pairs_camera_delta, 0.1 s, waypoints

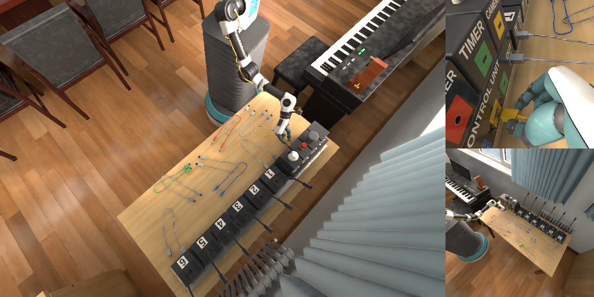R 372 -44 1238, 47 73 50, -80 59 -10, 5, tips 16 33 124, 15 61 126, 7 45 62, -10 43 56, -22 42 51. Base. Camera 1199, 0 -35 -94

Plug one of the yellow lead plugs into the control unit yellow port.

position x=-1 y=+2 z=-1 rotation rx=+0.6 ry=+0.1 rz=-1.1 grip=-5 thumb thumb_x=+3 thumb_y=+13 thumb_z=-4 index index_x=+2 index_y=-12 index_z=-4 middle middle_x=+0 middle_y=+0 middle_z=+1 ring ring_x=+0 ring_y=+0 ring_z=+0 little little_x=+0 little_y=+0 little_z=+0 | base forward=+0 left=+1 turn_left=+0.0
